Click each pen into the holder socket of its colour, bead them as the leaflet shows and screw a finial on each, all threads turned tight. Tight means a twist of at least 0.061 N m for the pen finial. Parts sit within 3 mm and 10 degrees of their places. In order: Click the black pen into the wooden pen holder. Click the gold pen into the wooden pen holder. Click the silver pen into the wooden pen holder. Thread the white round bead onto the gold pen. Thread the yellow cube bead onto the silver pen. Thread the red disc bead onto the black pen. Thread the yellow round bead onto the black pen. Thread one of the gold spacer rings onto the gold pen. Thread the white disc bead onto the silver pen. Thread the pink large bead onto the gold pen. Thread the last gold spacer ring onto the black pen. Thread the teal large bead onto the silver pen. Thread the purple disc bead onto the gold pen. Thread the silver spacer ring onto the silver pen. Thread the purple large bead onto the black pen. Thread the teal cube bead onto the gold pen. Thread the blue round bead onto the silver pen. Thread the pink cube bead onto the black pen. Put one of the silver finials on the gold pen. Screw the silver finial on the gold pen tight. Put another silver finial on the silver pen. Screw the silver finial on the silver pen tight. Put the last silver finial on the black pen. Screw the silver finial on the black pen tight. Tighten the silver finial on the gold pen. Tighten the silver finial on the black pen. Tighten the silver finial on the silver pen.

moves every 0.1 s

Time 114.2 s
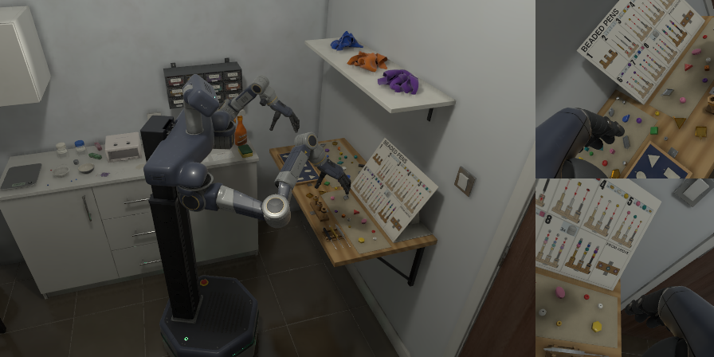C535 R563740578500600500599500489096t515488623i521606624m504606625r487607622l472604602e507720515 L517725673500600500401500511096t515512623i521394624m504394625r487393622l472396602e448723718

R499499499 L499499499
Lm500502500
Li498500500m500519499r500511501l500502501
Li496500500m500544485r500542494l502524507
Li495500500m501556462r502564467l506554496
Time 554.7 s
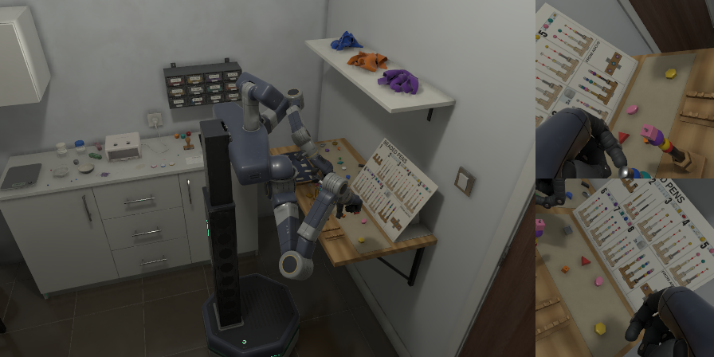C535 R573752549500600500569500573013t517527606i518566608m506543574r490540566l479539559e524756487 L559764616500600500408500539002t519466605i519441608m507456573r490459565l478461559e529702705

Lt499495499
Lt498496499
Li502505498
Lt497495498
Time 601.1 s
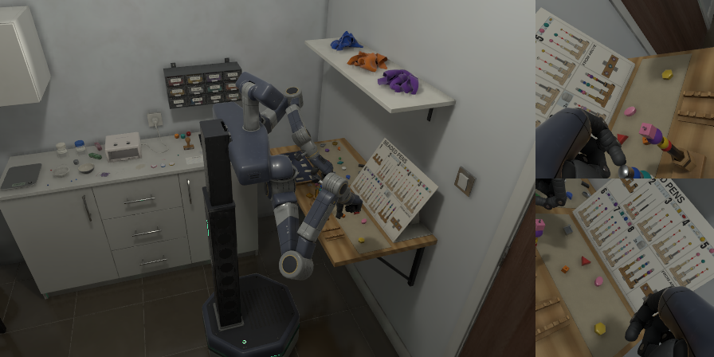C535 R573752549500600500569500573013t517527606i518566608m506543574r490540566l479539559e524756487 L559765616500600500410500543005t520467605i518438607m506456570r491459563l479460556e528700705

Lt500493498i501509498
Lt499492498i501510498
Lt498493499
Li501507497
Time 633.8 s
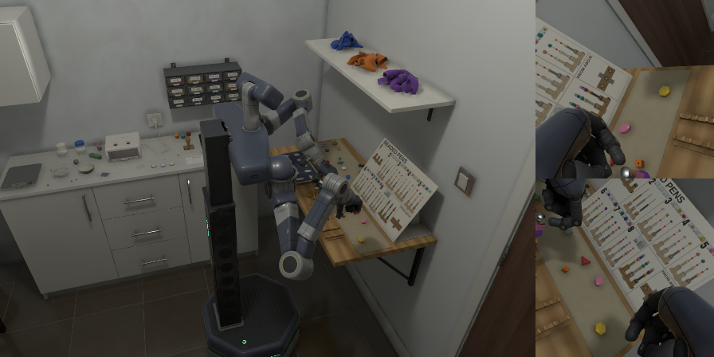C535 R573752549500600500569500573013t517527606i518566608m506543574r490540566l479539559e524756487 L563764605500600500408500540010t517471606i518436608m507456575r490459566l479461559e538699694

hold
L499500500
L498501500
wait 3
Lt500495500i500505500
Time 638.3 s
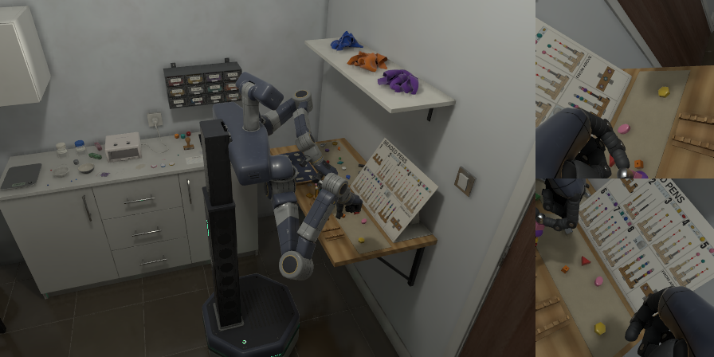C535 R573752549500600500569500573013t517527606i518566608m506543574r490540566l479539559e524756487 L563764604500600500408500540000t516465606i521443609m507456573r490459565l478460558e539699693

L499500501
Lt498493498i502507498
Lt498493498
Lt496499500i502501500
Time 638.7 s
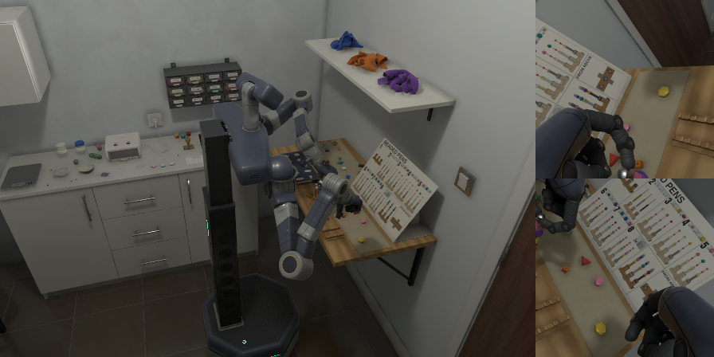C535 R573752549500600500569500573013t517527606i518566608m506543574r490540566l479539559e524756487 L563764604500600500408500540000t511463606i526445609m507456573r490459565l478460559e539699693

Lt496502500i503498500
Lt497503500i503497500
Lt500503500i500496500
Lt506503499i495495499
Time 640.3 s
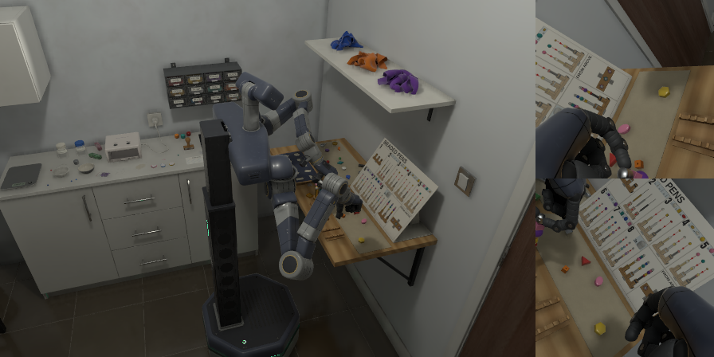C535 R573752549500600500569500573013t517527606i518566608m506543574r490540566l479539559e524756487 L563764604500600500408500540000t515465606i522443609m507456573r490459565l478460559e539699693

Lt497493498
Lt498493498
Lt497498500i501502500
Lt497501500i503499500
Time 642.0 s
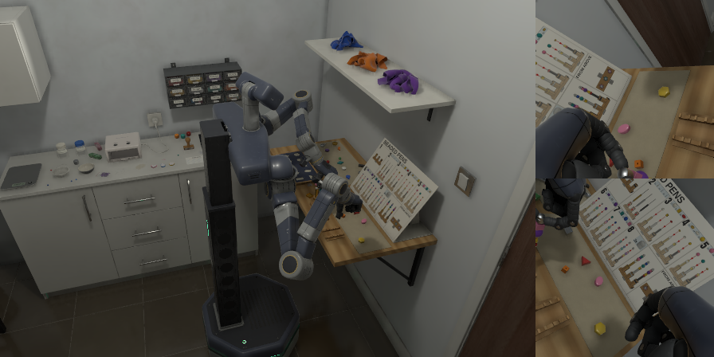C535 R573752549500600500569500573013t517527606i518566608m506543574r490540566l479539559e524756487 L563764604500600500408500540001t518465606i519443609m507456573r490459565l478460559e539699693

Lt496495498i503506498
Lt496494498i503506498
Lt497494498
Lt498493498i501507497
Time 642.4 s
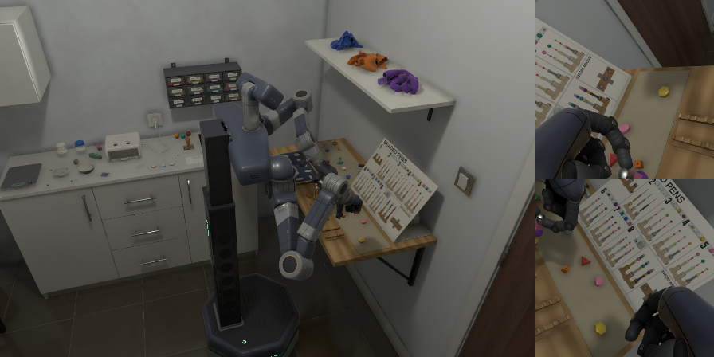C535 R573752549500600500569500573013t517527606i518566608m506543574r490540566l479539559e524756487 L563764604500600500408500540000t513464606i524444609m507456573r490459565l478460559e539699693

hold
Lt497499500i503501499
Lt495502500i503498500
Lt497503500i503497500
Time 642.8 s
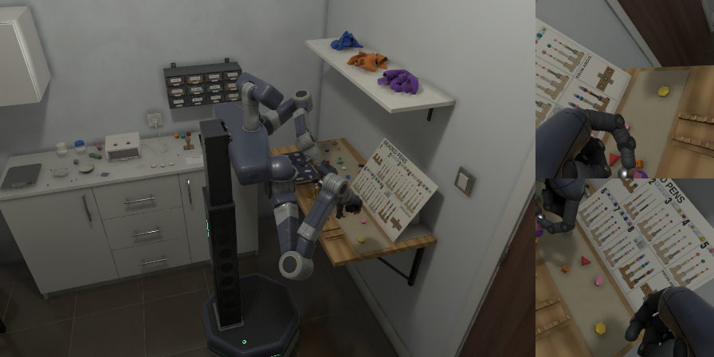C535 R573752549500600500569500573013t517527606i518566608m506543574r490540566l479539559e524756487 L563764604500600500408500540000t509463606i527445608m507456573r490459565l478460559e539699693

Lt501503500i499495500
Lt507503500i494495500
Lt511503500i490496500
Lt510502500
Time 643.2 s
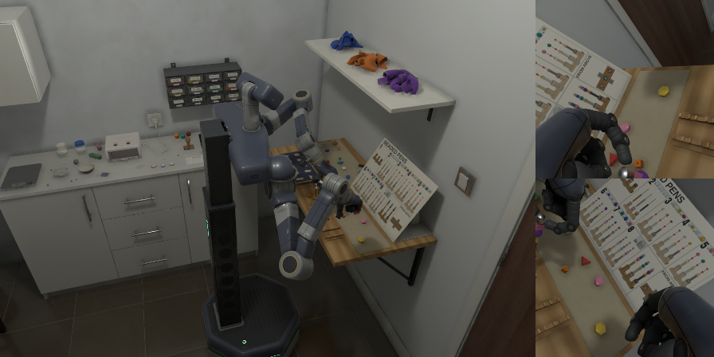C535 R573752549500600500569500573013t517527606i518566608m506543574r490540566l479539559e524756487 L563764604500600500408500540005t514467606i522439609m507456573r490459565l478460559e539700693

Lt506499499i496502499
Lt502496499i500506499
Lt500494498i501508498
Lt499495499i501507499
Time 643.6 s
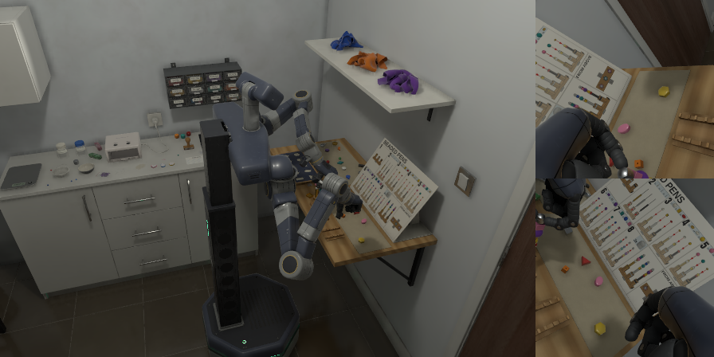C535 R573752549500600500569500573013t517527606i518566608m506543574r490540566l479539559e524756487 L563764604500600500408500540001t520466606i519442608m507456573r490459565l478460559e539700693

Lt498495499
Li501505498
Lt497495498i502505497
Lt497495498i503505497
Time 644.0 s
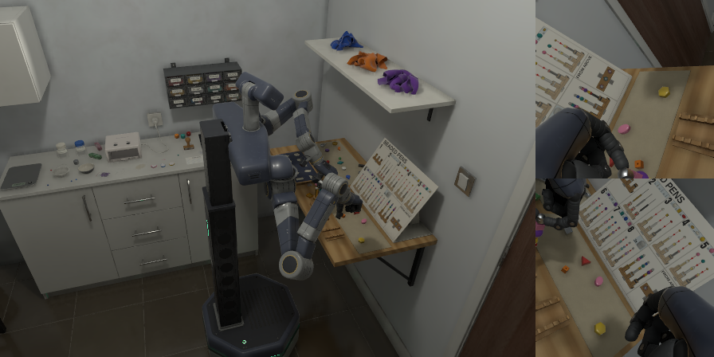C535 R573752549500600500569500573013t517527606i518566608m506543574r490540566l479539559e524756487 L563764604500600500408500540001t518465606i519443609m507456573r490459565l478460559e539699693

Lt496494498i503506497
Lt497494498i503506498
Lt497493498i501507497
Li500507497
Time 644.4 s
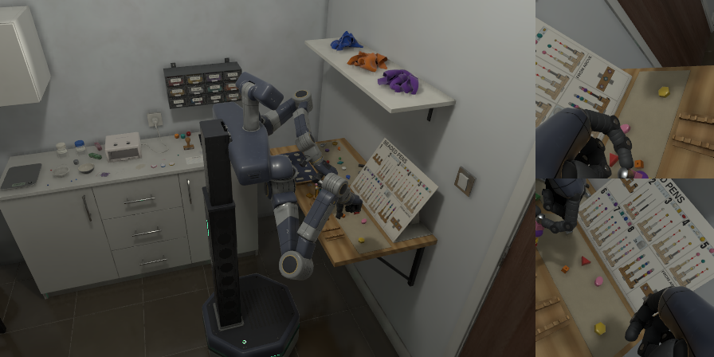C535 R573752549500600500569500573013t517527606i518566608m506543574r490540566l479539559e524756487 L563764604500600500408500540000t513464606i525444609m507456573r490459565l478460559e539699693

Lt497499500i502502500
Lt496502500i503499500
Li503497500
Lt499503500i501496500
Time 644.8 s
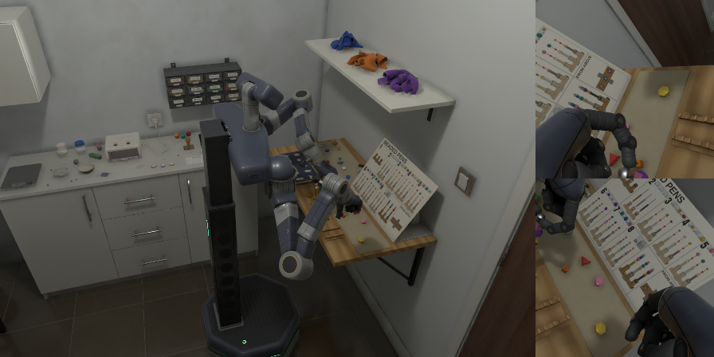C535 R573752549500600500569500573013t517527606i518566608m506543574r490540566l479539559e524756487 L563764604500600500408500540000t508464606i528444608m507456573r490459565l478460559e539700693

Lt505503500i496495500
Lt510503500i492495500
Lt511502500i491497500
Lt508500500i494500500
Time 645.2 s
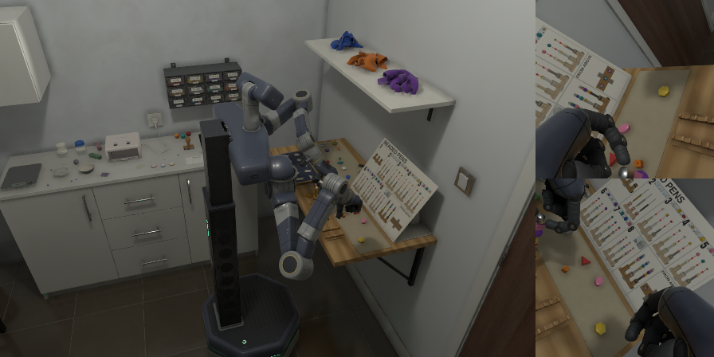C535 R573752549500600500569500573013t517527606i518566608m506543574r490540566l479539559e524756487 L563764604500600500408500540005t517468606i521438609m507456573r490459565l478460559e539700693

Lt503498499i498504499
Lt500495498i500507498
Lt500494498i501508498
Lt499495499
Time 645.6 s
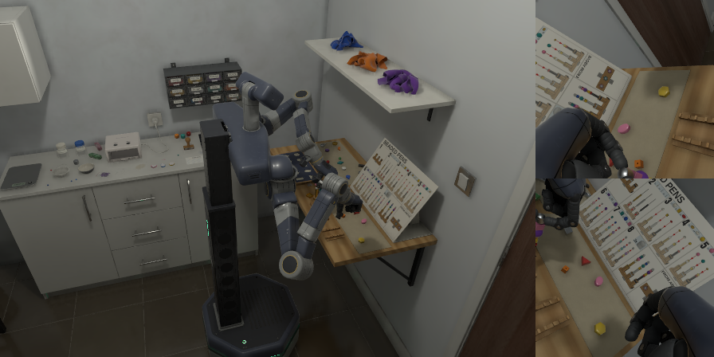C535 R573752549500600500569500573013t517527606i518566608m506543574r490540566l479539559e524756487 L563764604500600500408500540001t520466605i518443608m507456573r490459565l478460559e539700693

Lt498495499
Lt497495499i502505498
Lt497495498i503505498
Lt496495498i503506498
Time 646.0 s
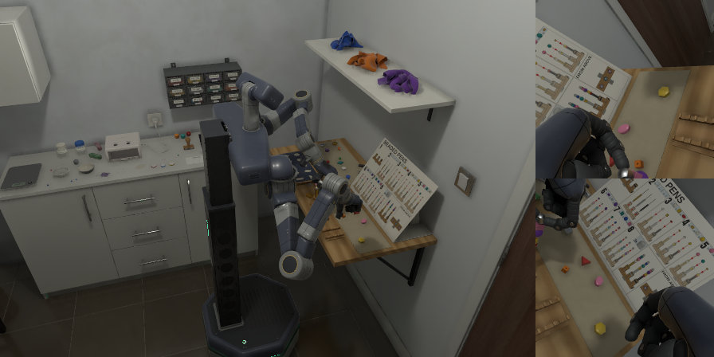C535 R573752549500600500569500573013t517527606i518566608m506543574r490540566l479539559e524756487 L563764604500600500408500540000t517465606i520443609m507456573r490459565l478460559e539699693

Lt497494498i503506498
Lt497494498i502506497
Lt498493498i501506497
hold
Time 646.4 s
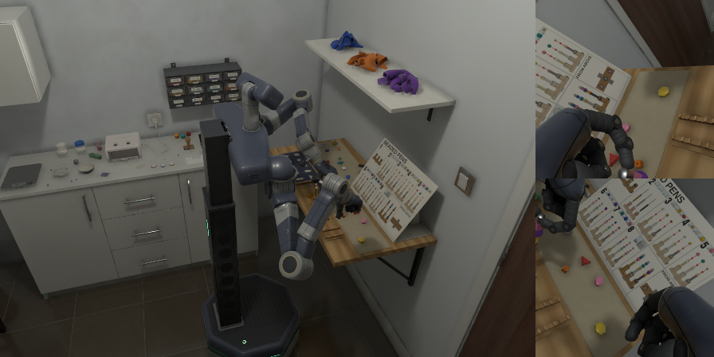C535 R573752549500600500569500573013t517527606i518566608m506543574r490540566l479539559e524756487 L563764604500600500408500540000t512464606i525445608m507456573r490459565l478460559e539699693

Lt496500500i502500500
Lt496503500i503497500
Lt497503500
Lt502503500i498495500
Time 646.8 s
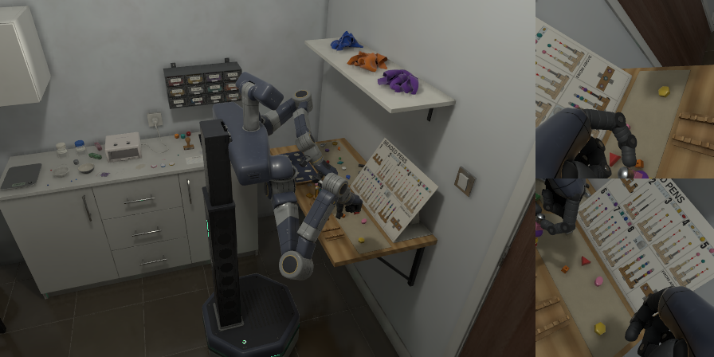C535 R573752549500600500569500573013t517527606i518566608m506543574r490540566l479539559e524756487 L563764604500600500408500540000t508465606i528443608m507456573r490459565l478460559e539700693

Lt508503500i493495500
Lt511503500i490496500
Lt510502500i493499500
Lt505499499i496503499
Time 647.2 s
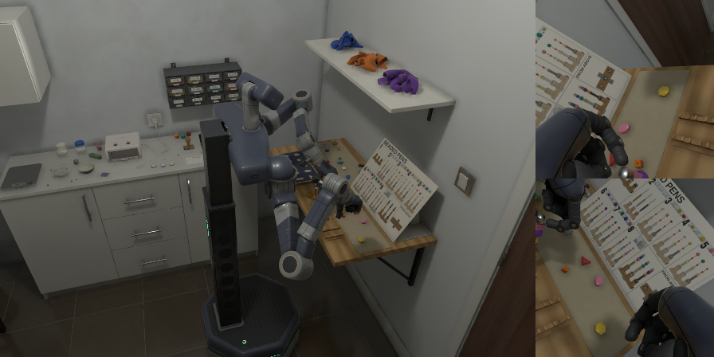C535 R573752549500600500569500573013t517527606i518566608m506543574r490540566l479539559e524756487 L563764604500600500408500540006t518468606i519438608m507456573r490459565l478460559e539700693

Lt502496499i500506499
Lt500493498i501508498
Lt498495499
hold
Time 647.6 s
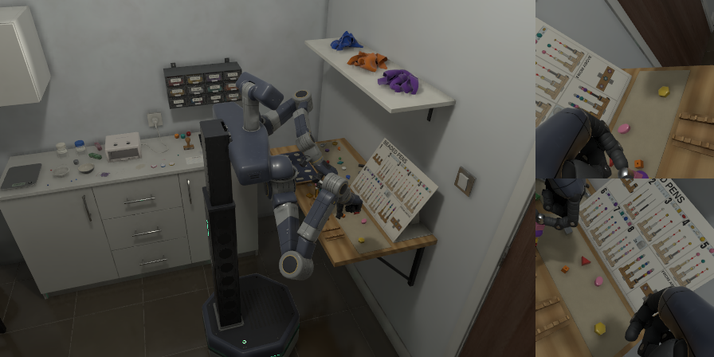C535 R573752549500600500569500573013t517527606i518566608m506543574r490540566l479539559e524756487 L563764604500600500408500540001t520465606i519443608m507456573r490459565l478460559e539700693

Lt497496499i501505498
Lt497495498i502505498
Lt496495498i503506498
Lt496494498i503506498
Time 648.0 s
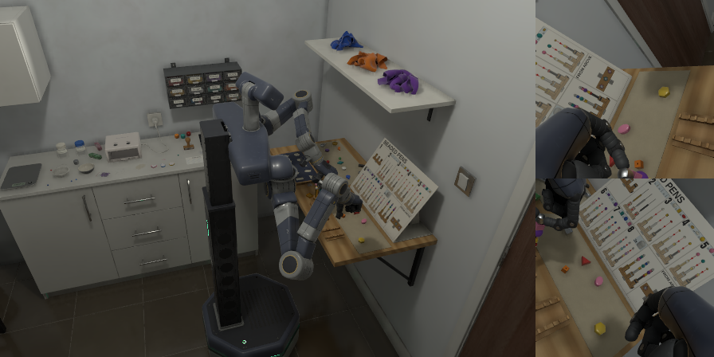C535 R573752549500600500569500573013t517527606i518566608m506543574r490540566l479539559e524756487 L563764604500600500408500540001t516465606i520443609m507456573r490459565l478460559e539699693

Li503507498
Lt498493498
hold
Lt497499500i502501500
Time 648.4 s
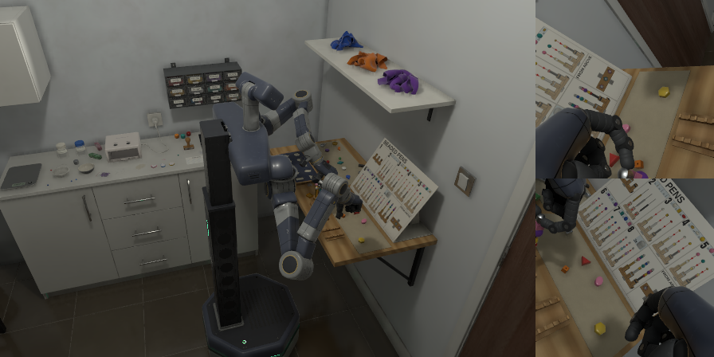C535 R573752549500600500569500573013t517527606i518566608m506543574r490540566l479539559e524756487 L563764604500600500408500540000t512463606i525445609m507456573r490459565l478460559e539699693

Lt496502500i503498500
Li503497500
Lt500503500i500496500
Lt506503500i495495500
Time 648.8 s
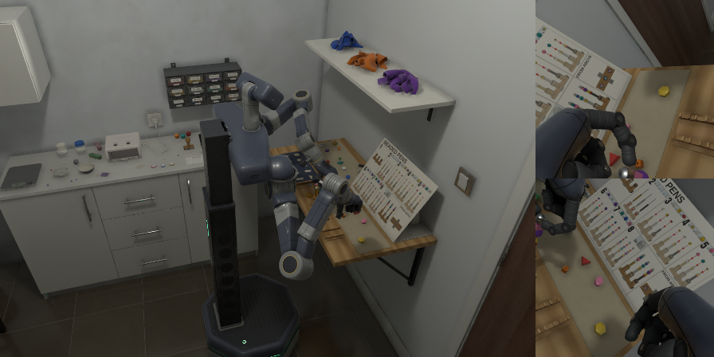C535 R573752549500600500569500573013t517527606i518566608m506543574r490540566l479539559e524756487 L563764604500600500408500540001t508465606i528442609m507456573r490459565l478460559e539700693

Lt510503500i491496500
Lt511502500i492497500
Lt507500499i495501499
Lt503497499i499505499
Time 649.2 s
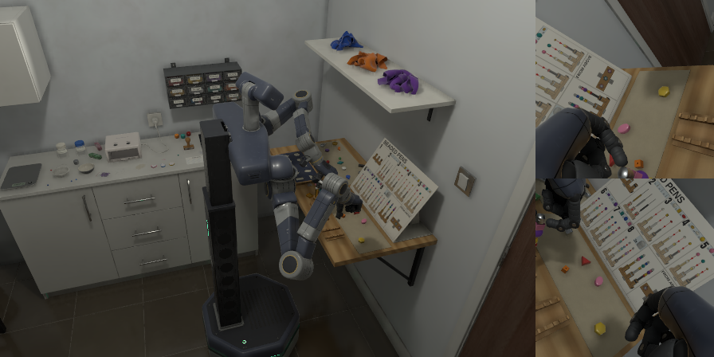C535 R573752549500600500569500573013t517527606i518566608m506543574r490540566l479539559e524756487 L563764604500600500408500540006t520468606i519438609m507456573r490459565l478460559e539700693

Lt500494498i501508498
Lt498494499i501507498
hold
Lt498495499i501505498
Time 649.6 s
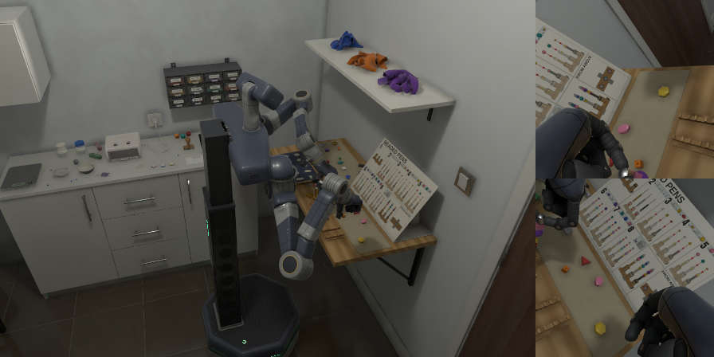C535 R573752549500600500569500573013t517527606i518566608m506543574r490540566l479539559e524756487 L563764604500600500408500540001t519465606i519443608m507456573r490459565l478460559e539699693

Lt498495498i502505498
Lt497495498i503506498
Lt496495498i503506498
Lt496494498i502506498
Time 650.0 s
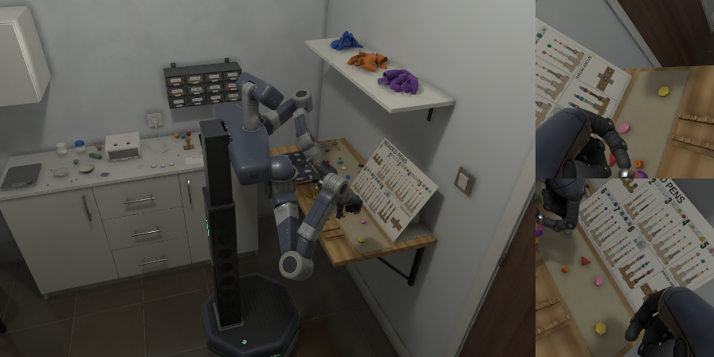C535 R573752549500600500569500573013t517527606i518566608m506543574r490540566l479539559e524756487 L563764604500600500408500540000t516465606i522443609m507456573r490459565l478460559e539699693

Li501506497
Lt498493498i500506497
Lt497498500i502502500
Lt496501500i503500500
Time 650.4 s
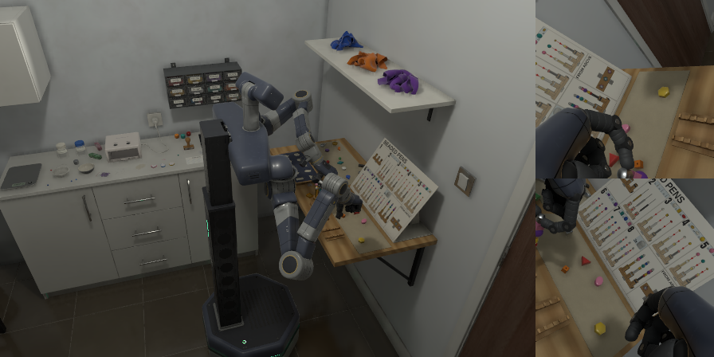C535 R573752549500600500569500573013t517527606i518566608m506543574r490540566l479539559e524756487 L563764604500600500408500540000t511463606i525445608m507456573r490459565l478460559e539699693

Lt496502500i504497500
Lt498503500i502496500
Lt504503500i498495500
L498500500t509503500i492496500
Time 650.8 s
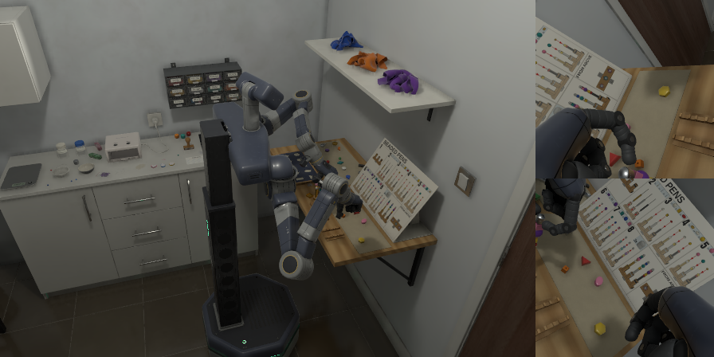C535 R573752549500600500569500573013t517527606i518566608m506543574r490540566l479539559e524756487 L563764604500600500408500540002t509466606i528441609m507456573r490459565l478460559e539700693

Lt511503500i490497500
Lt508501499i493500499
Lt504498499i497503499
Lt501495499i500507499
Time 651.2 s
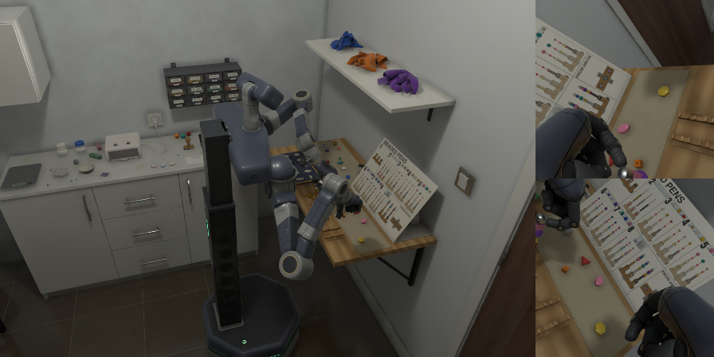C535 R573752549500600500569500573013t517527606i518566608m506543574r490540566l479539559e524756487 L563764604500600500408500540005t520468606i518439608m507456573r490459565l478460559e539700693

Lt500493499i501508499
Lt499495499
Lt498496499i501505498
Lt498496498i502505497
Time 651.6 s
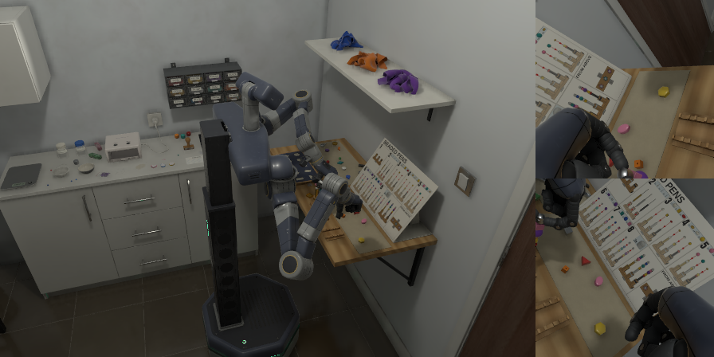C535 R573752549500600500569500573013t517527606i518566608m506543574r490540566l479539559e524756487 L563764604500600500408500540001t519465606i518443609m507456573r490459565l478460559e539700693

Lt497495498
L499500501t496495498i503506497
Lt496494498
Lt497493498i503507498
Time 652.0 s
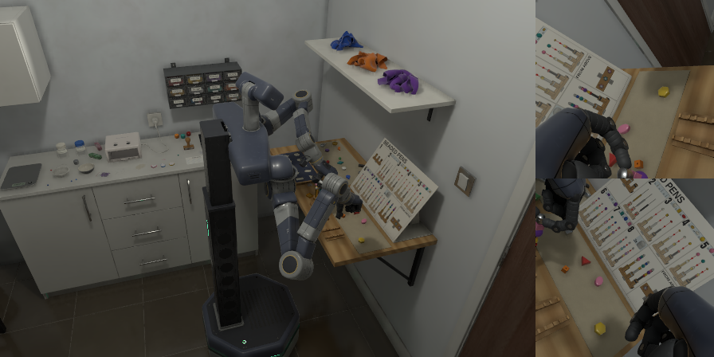C535 R573752549500600500569500573013t517527606i518566608m506543574r490540566l479539559e524756487 L563764604500600500408500540000t514465606i522443609m507456573r490459565l478460559e539700693

Lt498493498
hold
Lt497500500i502500499
Lt496502500i503497500
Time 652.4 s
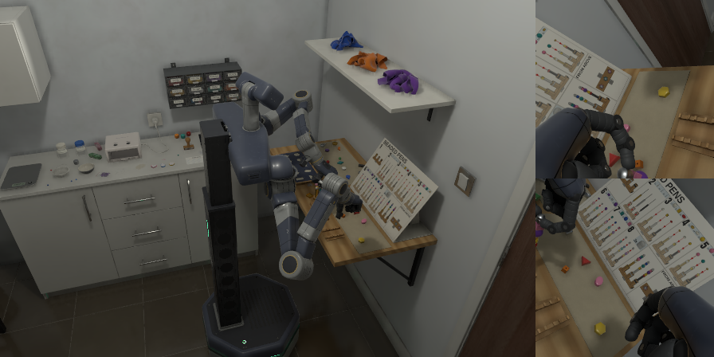C535 R573752549500600500569500573013t517527606i518566608m506543574r490540566l479539559e524756487 L563764604500600500408500540000t510463606i526445608m507456573r490459565l478460559e539700693

hold
Lt501503500i499496500
Lt507503500i494496500
Lt511503500i491496500
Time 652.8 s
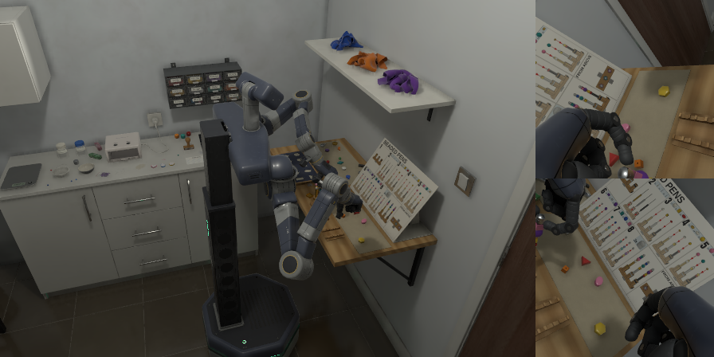C535 R573752549500600500569500573013t517527606i518566608m506543574r490540566l479539559e524756487 L563764604500600500408500540004t512467606i524440609m507456573r490459565l478460559e539700693

Lt510502500i492498500
Lt506500499i496502499
Lt502497499i499506499
Lt500494498i501508498
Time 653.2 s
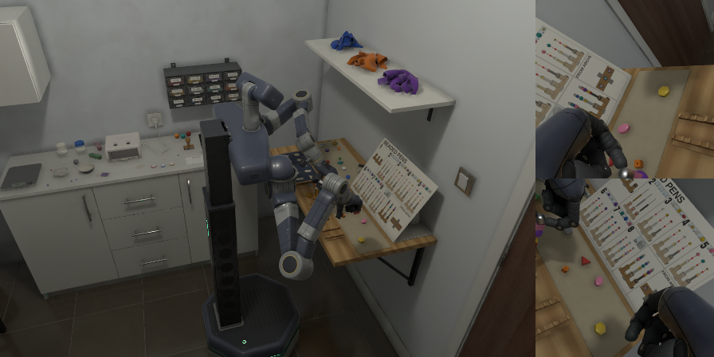C535 R573752549500600500569500573013t517527606i518566608m506543574r490540566l479539559e524756487 L563764604500600500408500540003t520467605i518442608m507456573r490459565l478460559e539700693

Lt498494499i501507498
hold
Lt498495499
Lt497495499i502505498
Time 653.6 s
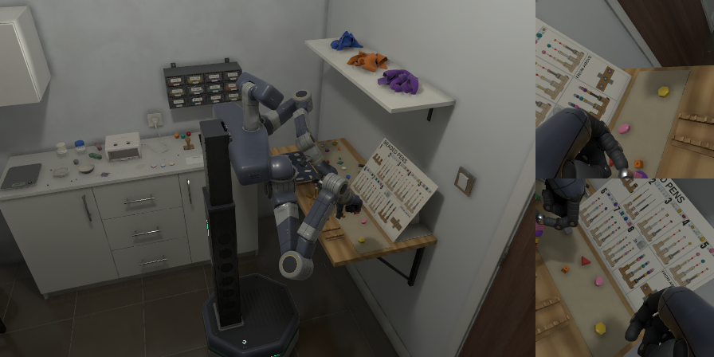C535 R573752549500600500569500573013t517527606i518566608m506543574r490540566l479539559e524756487 L563764604500600500408500540001t518465606i518443609m507456573r490459565l478460559e539700693

Li503506498
Lt496494498i504506498
Lt497494498
Lt497493498i502507497
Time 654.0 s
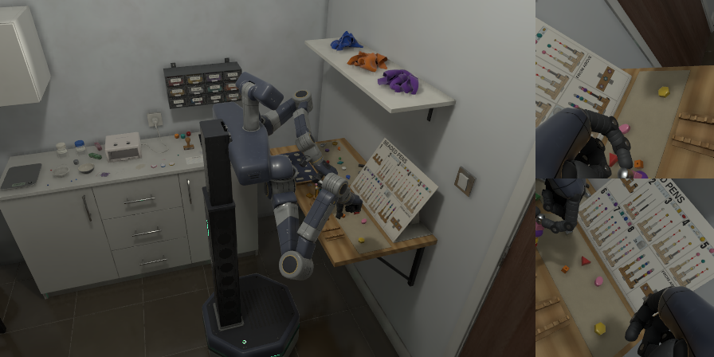C535 R573752549500600500569500573013t517527606i518566608m506543574r490540566l479539559e524756487 L563764604500600500408500540000t513464606i524444609m507456573r490459565l478460559e539700693

hold
Lt497499500i502502500
Lt496501500i502498500
Lt496502500i503496500
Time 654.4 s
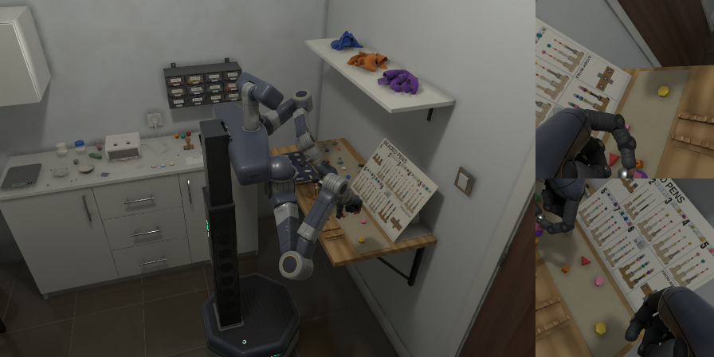C535 R573752549500600500569500573013t517527606i518566608m506543574r490540566l479539559e524756487 L563764604500600500408500540000t509464607i527445609m507456573r490459565l478460559e539700693

Lt499503499i501496499
Lt505503499i496495499
Lt510503500i491496500
Lt511503500i491497500
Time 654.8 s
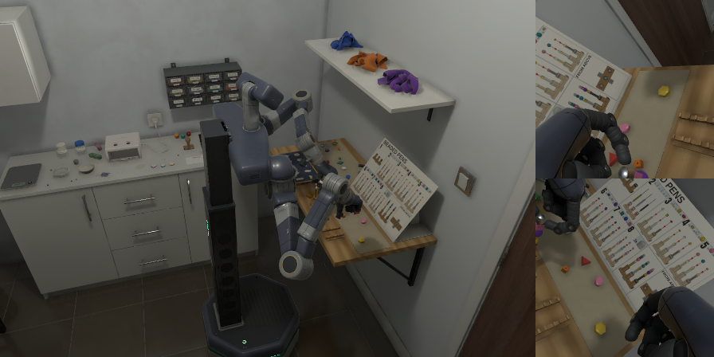C535 R573752549500600500569500573013t517527606i518566608m506543574r490540566l479539559e524756487 L563764604500600500408500540005t515467606i522439608m507456573r490459565l478460559e539700693

Lt507501500i494500500
Lt503498499i498504499
Lt501494499i501507499
Lt500493499i501508499
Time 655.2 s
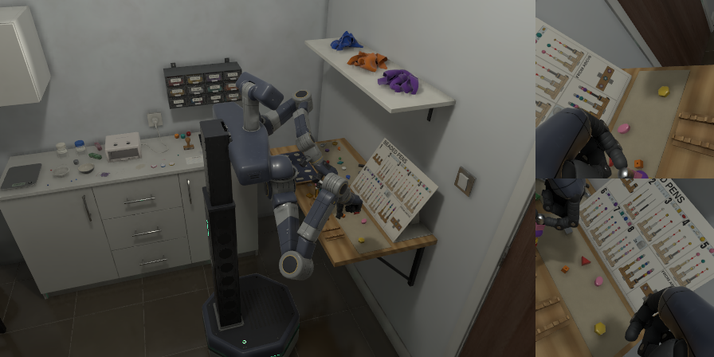C535 R573752549500600500569500573013t517527606i518566608m506543574r490540566l479539559e524756487 L563764604500600500408500540001t520466606i519442608m507456573r490459565l478460559e539700693

Lt499495499i501506499
Lt498496499
Lt498496498i502505498
Lt497495498i503505498
Lt496494498i503506498
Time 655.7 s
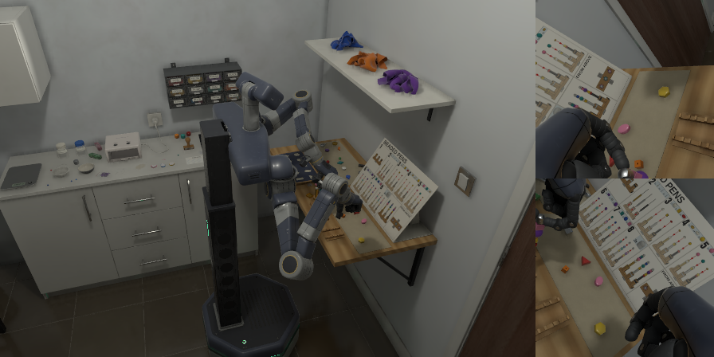C535 R573752549500600500569500573013t517527606i518566608m506543574r490540566l479539559e524756487 L563764604500600500408500540001t517465606i520443609m507456573r490459565l478460559e539700693

Lt496494498i502506497
Lt497493498i502506497
Lt498493498i501507497
hold
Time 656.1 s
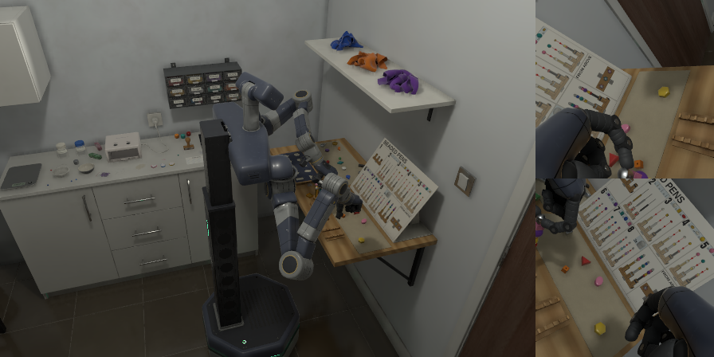C535 R573752549500600500569500573013t517527606i518566608m506543574r490540566l479539559e524756487 L563764604500600500408500540000t512463606i525445608m507456573r490459565l478460559e539700693

Lt497500500i502500500
Lt496503500i503497500
Lt497503500i502496500
Lt502503500i498495500
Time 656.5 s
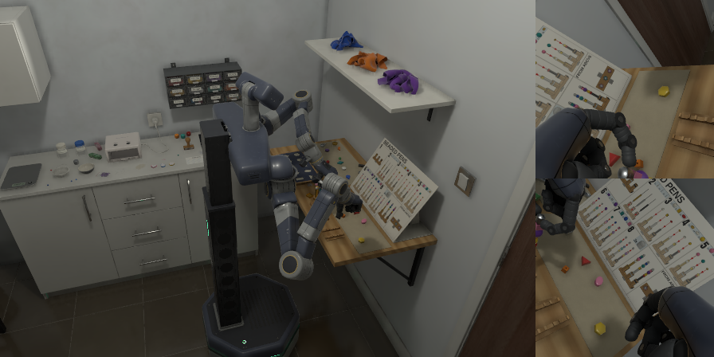C535 R573752549500600500569500573013t517527606i518566608m506543574r490540566l479539559e524756487 L563764604500600500408500540000t508465606i528443608m507456573r490459565l478460559e539700693

Lt508503500i493495500
Lt511503500i490496500
Lt510501500i493499500
Lt505499499i496503499
